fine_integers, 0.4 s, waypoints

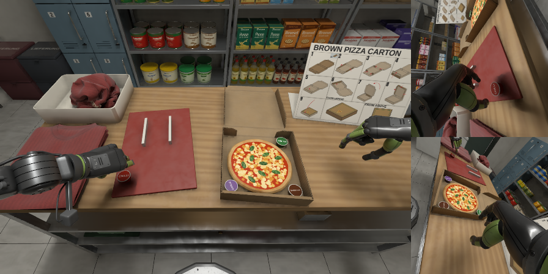R 420 -422 152, 8 15 -98, 50 85 17, 32, tips 15 14 124, 15 79 126, 7 43 74, -10 40 66, -21 39 59. L 410 263 80, 46 21 -86, -43 90 -1, 32, tips 15 -14 124, 15 -79 126, 6 -44 74, -10 -40 66, -21 -39 60. Base. Head 0 49. Camera 99 -1 577, 66 0 -75, 0 -100 0
41977,-42169,15211,8087,29823,2640,3186,1480,1438,12422,1463,7904,12561,653,4345,7407,-989,3997,6573,-2148,3926,5938,40998,26339,8028,-5777,25569,1411,3187,1453,-1439,12435,1494,-7886,12559,609,-4366,7420,-978,-3997,6598,-2095,-3896,5959,0,0,0,-16,8502

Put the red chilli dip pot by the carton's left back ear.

41981,-42176,15206,8089,29828,2650,3148,1469,1468,12419,1467,7887,12560,654,4346,7418,-992,4009,6528,-2130,3926,5940,41078,26353,5783,-5780,25563,1406,3627,1453,-1139,12435,1494,-8186,12559,610,-4368,7431,-985,-3993,6565,-2127,-3970,5911,-1,-16,1,8,8484
